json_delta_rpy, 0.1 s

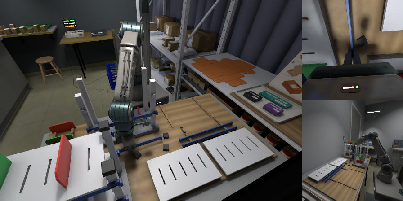R 520 -216 866, 0 0 -100, 100 -10 0, 5. Base. Camera 881 -272 1420, -70 33 -63, 44 90 -1

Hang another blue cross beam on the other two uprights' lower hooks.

{"arm": {"position": {"x": -1.8, "y": -0.8, "z": 23.5}, "grip": 0.00}}
